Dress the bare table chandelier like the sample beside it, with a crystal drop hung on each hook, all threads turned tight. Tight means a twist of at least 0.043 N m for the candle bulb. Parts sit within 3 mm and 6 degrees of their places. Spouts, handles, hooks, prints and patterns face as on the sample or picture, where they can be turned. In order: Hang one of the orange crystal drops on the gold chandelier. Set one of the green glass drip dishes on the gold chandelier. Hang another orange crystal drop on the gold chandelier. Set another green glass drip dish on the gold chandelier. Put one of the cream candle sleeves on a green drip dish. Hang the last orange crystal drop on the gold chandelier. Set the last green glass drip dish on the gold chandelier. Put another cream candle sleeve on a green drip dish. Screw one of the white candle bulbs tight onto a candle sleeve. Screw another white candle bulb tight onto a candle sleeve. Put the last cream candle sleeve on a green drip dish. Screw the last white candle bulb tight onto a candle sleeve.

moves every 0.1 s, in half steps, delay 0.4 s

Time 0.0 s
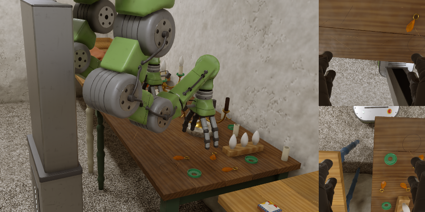C520 R541618515500600500453500588126t518426647i518574647m482574647r482426647e496574455 L495618599500600500547500412126t518574647i518426647m482426647r482574647e449575540

hold
L501496513504514501500
L504490532508536502500
L506484545512558503500
L505482549515574506500
R499502498 L505484549518582509500
L506484547519584514500
L505484543519586516500
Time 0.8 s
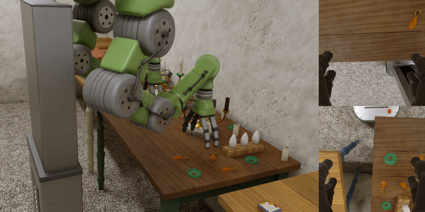C520 R541618515500600500453500588126t518426647i518574647m482574647r482426647e497574455 L496616607499600507517507402126t518574647i518426647m482426647r482574647e451576544

L505486541517584519500
L505486543517584521500
L505486543516582525500
L504484547517582528500
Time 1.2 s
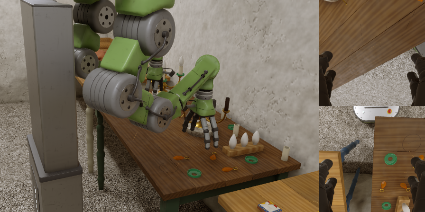C520 R541618515500600500453500588126t518426647i518574647m482574647r482426647e496574455 L497612618498598521454518413126t518574647i518426647m482426647r482574647e455581548

L505482549516580531500
L506484547513568528500
L505486541511550522500
L503490526507528512500
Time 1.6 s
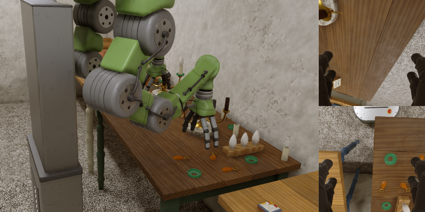C520 R541618515500600500453500588126t518426647i518574647m482574647r482426647e496574455 L498609627496594533414514452126t518574647i518426647m482426647r482574647e458586552

L499496510
L498500499502502501500
L499500498
hold
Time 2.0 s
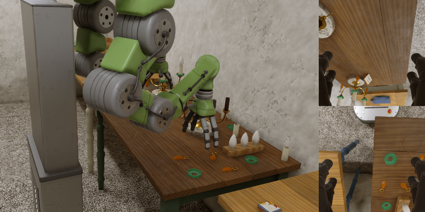C520 R541618515500600500453500588126t518426647i518574647m482574647r482426647e496574455 L499606636495591541401500488126t518574647i518426647m482426647r482574647e461587556

hold
hold
hold
hold
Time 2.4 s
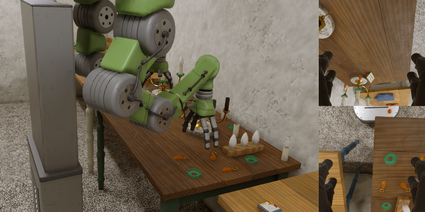C520 R541618515500600500453500588126t518426647i518574647m482574647r482426647e496574455 L499606636496591542401500489126t518574647i518426647m482426647r482574647e461587556

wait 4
R499500496 L501504496500502500500t500499500i500501500m500501500r500499500
R506500477500506500500 L516518481497508503500t500494500i500506500m500506500r500494500
R516502450500514500500 L533536463494516507500t500488500i500512500m500512500r500488500
R525504418500530500500 L551558442489532511500t500489500i500512500m500512500r500488500
R531504395500542500500 L564572426485548517500t500491500i500511500m500511500r500489500
R532504391500542500500 L566580421480558519500t500494500i500511500m500511500r500489500
R531504403498536499500 L562582418478564519500t500495500i500511500m500511500r500489500
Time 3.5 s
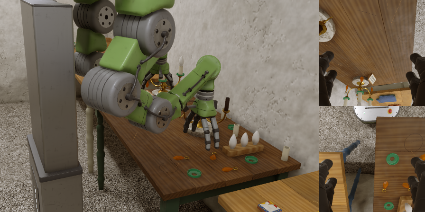C520 R542618510500600500457500590126t518426647i518574647m482574647r482426647e495575452 L503610632496591540400497495119t518568647i518432647m482432647r482568647e461588555

R524504430498526499500 L555582414476572518500t500495500i500511500m500511500r500489500
R514502456498514499500 L545582411477574516500t500493500i500511498m500511498r500489498
R506502477 L536582406476574512500t500492500i500511493m500511493r500489493
L525582403477574508500t500491500i500512488m500512488r500488488
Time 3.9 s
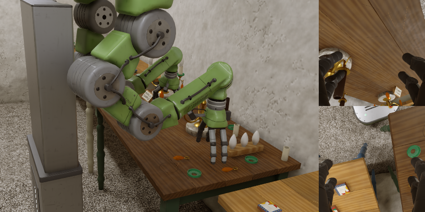C520 R550619486500600501488499599126t518426647i518574647m482574647r482426647e488576445 L518629613497596527411485543092t518557647i518448647m482448647r482552647e463591550

L515582400478572504500t500491498i500512486m500512486r500488486
L509582401481566503500t500491494i500511490m500511490r500489490
L505584408483556501500t500491491i500511495m500511495r500489495
L503580422487542501500t500491487
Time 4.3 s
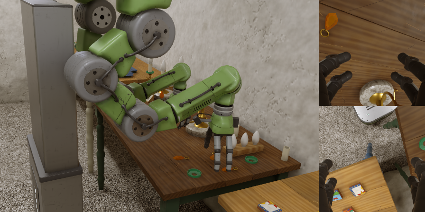C520 R551619482500600501492499600126t518426647i518574647m482574647r482426647e487576445 L525645595498599514444488582071t518548647i518462641m482462641r482538641e462594545

L501566452492526498500t500489489
L500548479495514496500t500491493
L500526494t500492497r500499500
Lt500503502i500504499m500504499r500496499
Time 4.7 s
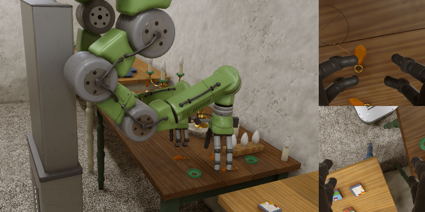C520 R551619482500600500492500600126t518426647i518574647m482574647r482426647e487576445 L527663575499600502483498599045t518536638i518474631m482474631r482526631e458598541

Lt500494497i500513494m500513494r500487494
Lt500498499i500502499m500502499r500498499
L498502499t500495499i500497501m500497501r500503501
L498518499r500507503
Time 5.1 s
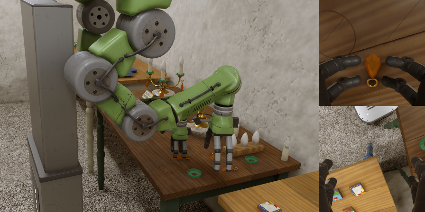C520 R551619482500600500491500600126t518426647i518574647m482574647r482426647e487576445 L527670572500600500490500599034t518527631i518477631m482477631r482523631e457599540

L498532499
L498532501
L498524499
L500512500
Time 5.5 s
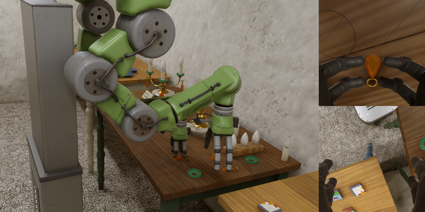C520 R551619482500600500492500600126t518426647i518574647m482574647r482426647e487576445 L527672572500600500490500599029t518523631i518478630m482478630r482522630e457599540

hold
hold
hold
Lt500494500i500504500m500505500r500495500
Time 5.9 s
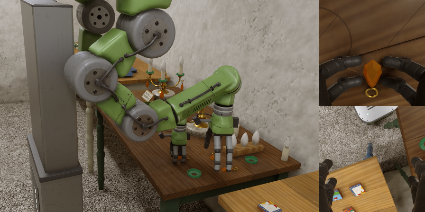C520 R551619482500600500491500600126t518426647i518574647m482574647r482426647e487576445 L527676572500600500490500599029t518523630i518478630m482478630r482522630e458599540

hold
Li500504500
Lt500497500i500504500m500505500r500495500
Li500504501
Li500504501m500504501r500496501
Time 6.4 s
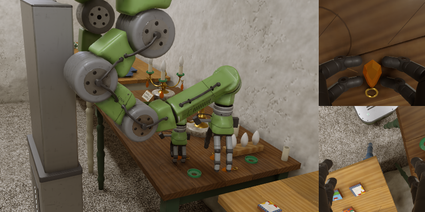C520 R551619482500600500491500600126t518426647i518574647m482574647r482426647e487576445 L527676572500600500490500599022t518518630i518480630m482481630r482519630e458599540

Lt500498500i500504500m500499500r500501500
Lt500497500i500505500
Lt500501500i500500499m500501499r500499499
Lt500500499i500503498m500505498r500495498
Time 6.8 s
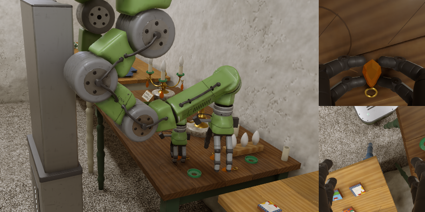C520 R551619482500600500492500600126t518426647i518574647m482574647r482426647e487576445 L527676572501600500490500599015t518516630i518484631m482484631r482516631e458599540

Lt500498498i500505497m500509497r500491497
L498502499t500496498i500507497m500510496r500490496
hold
hold
hold
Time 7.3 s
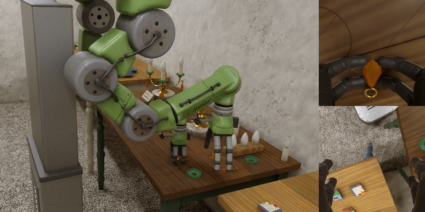C520 R551619482500600500492500600126t518426647i518574647m482574647r482426647e487576445 L527676572501600500490500599012t518515630i518487629m482485630r482516630e458599540

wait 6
Li500504499
hold
hold
L498492499i500504498
L498480501
L498462516502496499500
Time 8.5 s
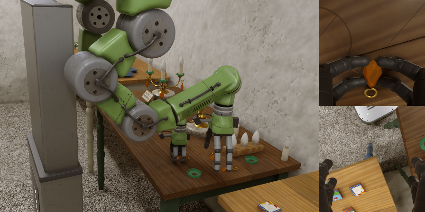C520 R551619482500600500492500600126t518426647i518574647m482574647r482426647e487576445 L527676572501600500490500599009t518514629i518488630m482485630r482515630e458599540

L492450535503490497500
L484448564504482493500
L479452590507476490500i500505497
L475454603508472486500
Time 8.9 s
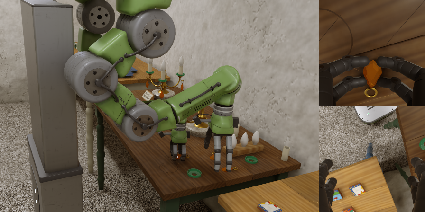C520 R551619482500600500491500600126t518426647i518574647m482574647r482426647e487576445 L526670574501600501487499599009t518513629i518489629m482486630r482515630e457599540

L474456607507468483500
L474458609507468483500
L476458610506470485500
L484464601506474487500
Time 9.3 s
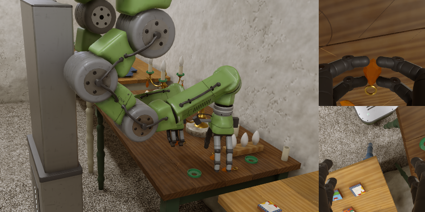C520 R551619482500600500492500600126t518426647i518574647m482574647r482426647e487576445 L523661591509599505472497596008t518513629i518489629m482486630r482515630e455598542

L494472590505480489500
L505486564504486493500
L512496539501492496500
L510500517
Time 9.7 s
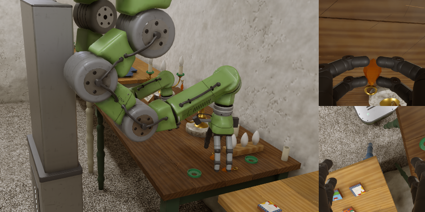C520 R551619482500600500492500600126t518426647i518574647m482574647r482426647e487576445 L518652615518598511451499587008t518513629i518489629m482486630r482515630e457596549

hold
hold
L499500498502500499500
hold
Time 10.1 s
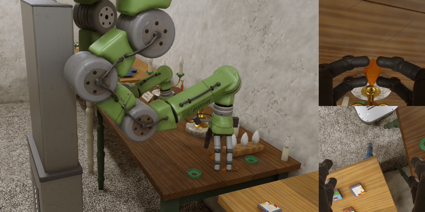C520 R551619482500600500491500600126t518426647i518574647m482574647r482426647e487576445 L520650625521597513445500584008t518513629i518489629m482486630r482515630e460594555

hold
Lt500506502i500495502
Lt500507503i500497500m500505498r500495498
Lt500509505i500495502
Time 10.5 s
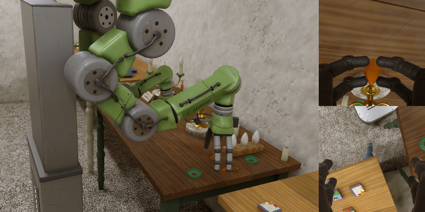C520 R551619482500600500491500600126t518426647i518574647m482574647r482426647e487576445 L520650625522597515445500584008t518513629i518489629m482486630r482515630e460595555

Lt500509504i500495502
Lt500507504i500495502
Li500495502m500504498
Lt500501501i500495502
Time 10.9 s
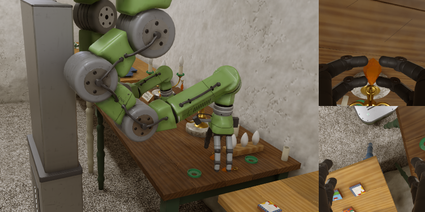C520 R551619482500600500491500600126t518426647i518574647m482574647r482426647e487576445 L520650625522597515445500584018t518520632i518486630m482486630r482515630e460595555

Li500495502
hold
hold
L506498502
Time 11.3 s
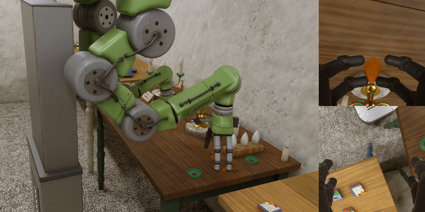C520 R551619482500600500492500600126t518426647i518574647m482574647r482426647e487576445 L520650625522597515445500584031t518527636i518480632m482487630r482514630e460595555

L509496505
L509504505
L507516504
L506526502
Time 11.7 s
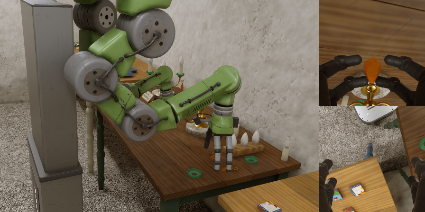C520 R551619482500600500491500600126t518426647i518574647m482574647r482426647e487576445 L520650625522597515445500584034t518526636i518477634m482487630r482514630e460595555

L504532501
L506528502500500500500
L505522504
L507520504
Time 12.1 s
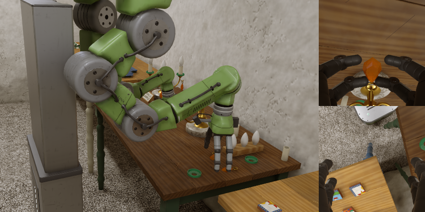C520 R551619482500600500491500600126t518426647i518574647m482574647r482426647e487576445 L522653626522597514445500584034t518526636i518477634m482487630r482513630e461594556

L509518505t500499500i500496502
L509516505
L509514507i500496502
L509510507i500497502
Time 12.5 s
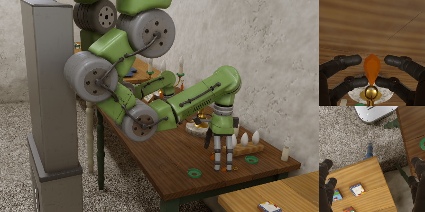C520 R551619482500600500492500600126t518426647i518574647m482574647r482426647e487576445 L525657627522596515445500584034t518526636i518477634m482487630r482513630e463594558

L510504507
L511502505
L509500505500500500500i500499501
Li500499501
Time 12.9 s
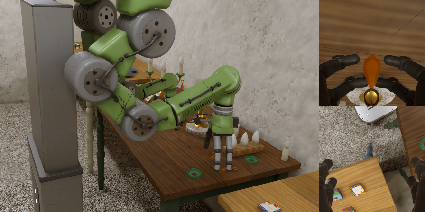C520 R551619482500600500491500600126t518426647i518574647m482574647r482426647e487576445 L527660629521597514445500584037t518525636i518472636m482490629r482511629e465593560

Li500499501
Li500499501
L501500502i500499501
L505500505i500499501
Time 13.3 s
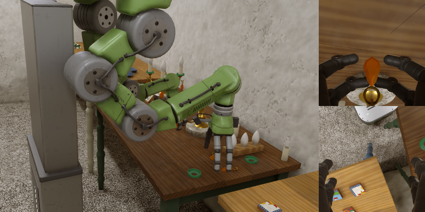C520 R551619482500600500491500600126t518426647i518574647m482574647r482426647e487576445 L529660630521597514445500584039t518525636i518471638m482490628r482510628e467593562

L507498506i500499501
L505500504t500501500i500502501
Li500502501
L501500498t500501501i500502501
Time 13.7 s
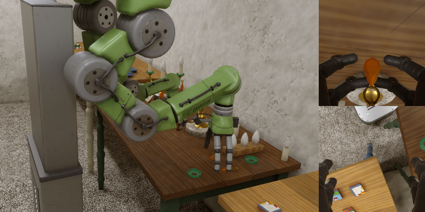C520 R551619482500600500492500600126t518426647i518574647m482574647r482426647e487576445 L529660631521597514445500584040t518525636i518469639m482490628r482510628e467592562

Lt500501501i500502501
hold
Li500501501
Lt500504502i500497502m500496504r500504504
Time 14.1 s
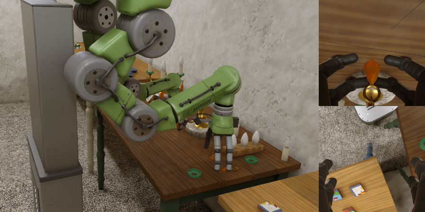C520 R551619482500600500492500600126t518426647i518574647m482574647r482426647e487576445 L530660631521597514445500584040t518526636i518471640m482490628r482510628e468592563

Lt500513507i500486506m500481515r500519515
Lt500531511i500473507m500457520r500543520
Lt500537508i500465505m500444514r500556514
Lt500528503i500468500m500458504r500542504
hold
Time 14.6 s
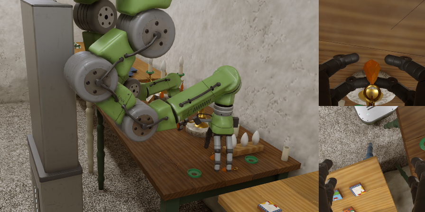C520 R551619482500600500491500600126t518426647i518574647m482574647r482426647e487576445 L530660631521597514445500584048t519531639i518468643m482485634r482515634e468592563

Lt500509498i500490498m500489497r500510497
Lt500506499
Lt500503500r500504499
L488492490t500489500i500506500m500507500r500494500
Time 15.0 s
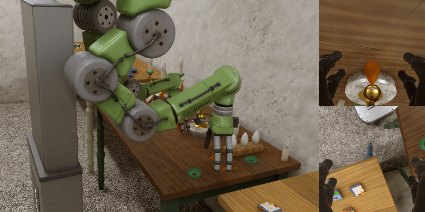C520 R551619482500600500492500600126t518426647i518574647m482574647r482426647e487576445 L530660631521597514445500584119t519567648i518432648m482434648r482567649e468592563

L466480474t500486500i500512500m500513500r500488500
L465478440499504502500i500512500m500512500r500488500
L484484400498510506500t500493500i500511500m500511500r500489500
L506492373497514510500t500495500i500511500m500512500r500489500
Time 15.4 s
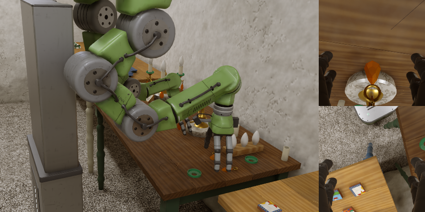C520 R551619482500600500492500600126t518426647i518574647m482574647r482426647e487576445 L530660631521597514445500584126t519573647i518426646m482427646r482573646e467592562

L523500365497516512500t500495500i500512500m500512500r500489500
L533504366495518511500t500495500i500509500m500505500r500496500
L535506366494520513500t500494500i500504500m500504500r500496500
L533506366492522512500t500501500i500502500m500503500
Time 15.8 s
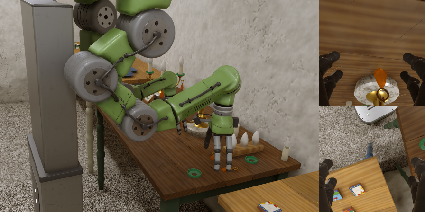C520 R551619482500600500492500600126t518426647i518574647m482574647r482426647e487576445 L525655615519597513449499586101t519558647i518441647m482442647r482558647e460596549

L535506366492522512500t500499500i500508500m500510500r500490500
L533508366492520512500t500499500i500501500m500501500r500498500
L535506366492520512500i500502500m500501500r500499500
L534512370491518510500t500496500i500497500m500496500r500503500
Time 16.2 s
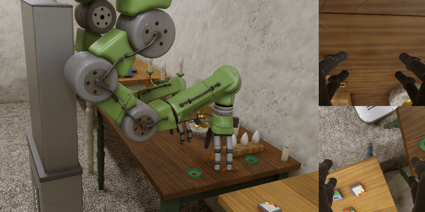C520 R551619482500600500492500600126t518426647i518574647m482574647r482426647e487576445 L532656586512599509461496592085t519551647i518451647m482451647r482551647e458596541

L532520378492514508500
L522528406495510505500
L513536446497506503500
L506532477498504501500
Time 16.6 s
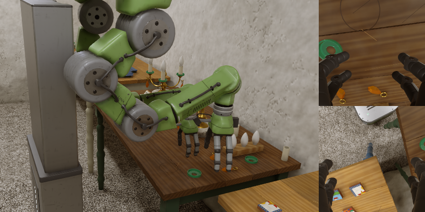C520 R551619482500600500491500600126t518426647i518574647m482574647r482426647e487576445 L540658554503600503477498597081t519550647i518454647m482454647r482547647e462595538

L502516494
hold
hold
hold
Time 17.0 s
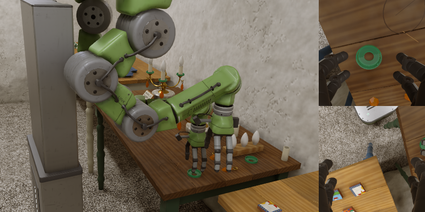C520 R551619482500600500491500600126t518426647i518574647m482574647r482426647e487576445 L543664541500600501482499598080t519548647i518452647m482452647r482548647e467595535

L499516498t500495500i500505500m500505500r500496500
L499532498
L498534499m500505500r500496500
L500526500t500497500i500505500m500505500r500495500
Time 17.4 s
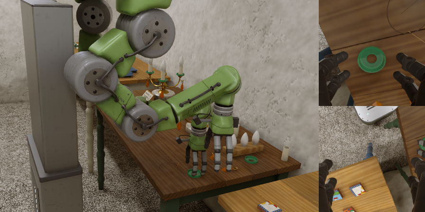C520 R551619482500600500492500600126t518426647i518574647m482574647r482426647e487576445 L543665541500600500483500598080t519548647i518452647m482452647r482548647e467595535

L498514499t500496500i500505500m500505500r500495500
L498506499t500496500i500505500m500505500r500495500
Lt500496500i500505500m500505500r500495500
Lt500495500i500505500m500505500r500495500
